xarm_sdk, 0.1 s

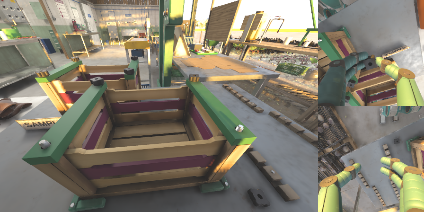R 302 -328 251, 1 1 -100, 9 100 1, 40, tips 0 -29 145, 12 28 146, -12 28 147. L 298 326 252, 0 0 -100, 19 98 0, 16, tips 0 17 145, 12 -14 146, -12 -18 147. Base. Head 10 36. Camera 194 16 296, 79 14 -59, 18 -98 0
right.set_servo_cartesian([301.7, -328.3, 250.5, 179.4, 0.3, 175.0])
right.set_gripper_position(271)
right.move_thumb(0.0, -29.4, 145.4)
right.move_index(11.5, 28.0, 146.5)
right.move_middle(-11.5, 27.8, 146.6)
left.set_servo_cartesian([298.3, 325.9, 251.7, 180.0, 0.2, 169.1])
left.set_gripper_position(109)
left.move_thumb(0.0, 17.3, 145.4)
left.move_index(11.5, -13.7, 145.8)
left.move_middle(-11.5, -18.3, 147.1)
base.move(0.0, 0.0, 0.0)
head.move(10.3, 36.3)

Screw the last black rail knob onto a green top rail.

right.set_servo_cartesian([301.7, -328.5, 250.4, 179.4, 0.3, 175.0])
right.move_thumb(0.0, -29.7, 145.7)
right.move_index(11.5, 27.6, 146.6)
right.move_middle(-11.5, 27.2, 146.9)
left.set_servo_cartesian([298.4, 325.6, 251.4, 180.0, 0.1, 169.2])
left.set_gripper_position(3)
left.move_thumb(0.0, 13.3, 144.4)
left.move_index(11.5, -12.7, 145.8)
left.move_middle(-11.5, -11.2, 144.8)
base.move(-1.1, -3.3, 0.3)
